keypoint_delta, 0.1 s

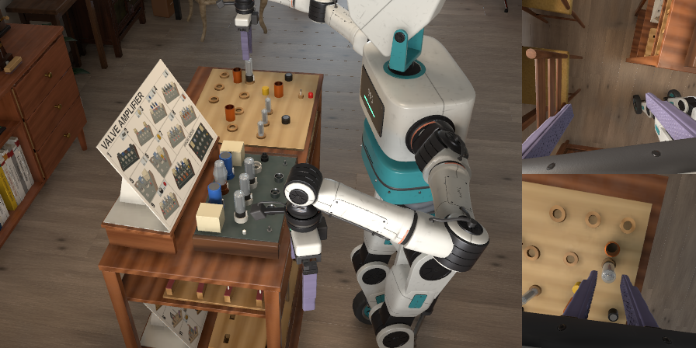R -95 1101 1969, 0 100 0, 17 0 99, 41. L 45 985 817, 0 100 0, -13 0 99, 128. Base. Camera 1233, -3 65 76, 100 4 0

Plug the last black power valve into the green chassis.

R501507500499499499499499499 L500500500 B500500500
